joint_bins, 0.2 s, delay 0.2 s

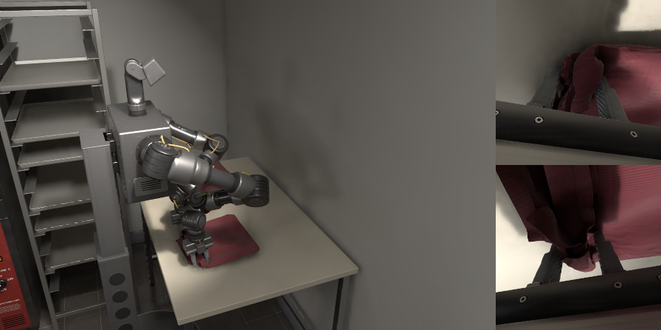R joints 66 5 -139 134 -72 -56 -52, 208 -180 18, 9 1 -100, 99 7 9, 41. L joints 67 -15 -131 120 -75 -40 131, 212 38 20, 9 -1 -100, 98 -16 10, 45. Torso joints 862. Base. Camera -145 -1463 1079, 36 83 -43, 92 -40 1

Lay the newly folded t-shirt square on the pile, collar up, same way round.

129 132 130 127 131 128 121 59 129 129 129 127 129 128 124 65 128 128 128 128
